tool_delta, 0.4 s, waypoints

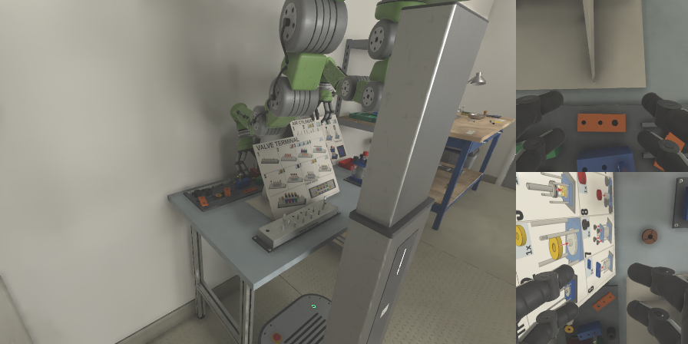R 340 262 1340, 0 100 0, 61 0 -79, 44, tips 18 -31 146, 18 30 146, -18 30 146, -18 -30 146. L -4 440 1022, 24 91 -32, -80 0 -61, 66, tips 18 41 147, 18 -41 147, -18 -41 147, -18 41 147. Base. Camera 551, 2 40 92, 100 -4 0

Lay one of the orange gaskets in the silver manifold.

R500500500500500500501t500500499i500500500m500500500r500500500 L467501574501500499501t500500500i500500500m500500500r500500500
